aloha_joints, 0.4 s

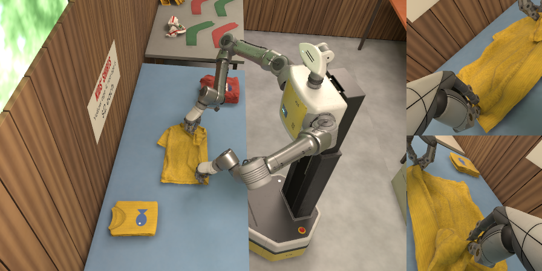R joints 46 73 -81 126 23 -43 65, 544 -250 72, 0 0 -100, 90 44 0, 0, tips 19 53 130, 27 64 136, 5 59 135, -12 54 131. L joints 88 42 -128 118 9 -47 119, 553 62 51, 0 0 -100, -91 42 0, 0, tips 20 -55 129, 27 -65 136, 6 -58 134, -11 -55 132. Torso joints 743. Base. Camera 877 1109 1590, -19 -64 -74, -97 23 4
[1.536, 0.737, -2.229, 2.058, 0.161, -0.819, 2.069, 0.00, 0.020, -0.055, 0.129, 0.027, -0.065, 0.136, 0.006, -0.058, 0.134, -0.011, -0.055, 0.132, 0.809, 1.281, -1.414, 2.197, 0.409, -0.744, 1.136, 0.00, 0.019, 0.053, 0.130, 0.027, 0.064, 0.136, 0.005, 0.059, 0.135, -0.012, 0.054, 0.131, 0.743, 0.000, 0.000, 0.000]

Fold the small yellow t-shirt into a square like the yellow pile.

[1.540, 0.738, -2.228, 2.057, 0.167, -0.815, 2.066, 0.00, 0.023, -0.082, 0.111, 0.020, -0.035, 0.122, 0.006, -0.047, 0.129, -0.011, -0.055, 0.132, 0.818, 1.291, -1.410, 2.205, 0.424, -0.749, 1.137, 0.00, 0.023, 0.084, 0.110, 0.020, 0.035, 0.122, 0.005, 0.045, 0.128, -0.012, 0.054, 0.131, 0.743, 0.000, 0.000, 0.000]
